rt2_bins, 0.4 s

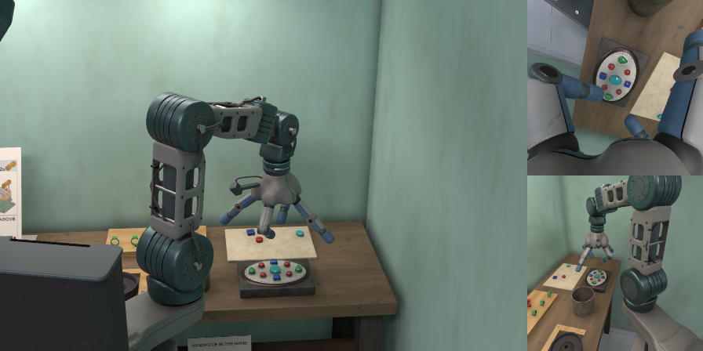R 456 -256 128, 0 0 -100, 98 -21 0, 50, tips 0 -34 131, 124 0 138, 0 35 130, -124 0 138. Base. Camera -1012 -436 951, 90 13 -42, 14 -99 1

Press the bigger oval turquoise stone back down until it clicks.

1 128 128 128 128 128 128 175 128 128 128 128 128 128 128 128 128 128 128 128 128 128 128
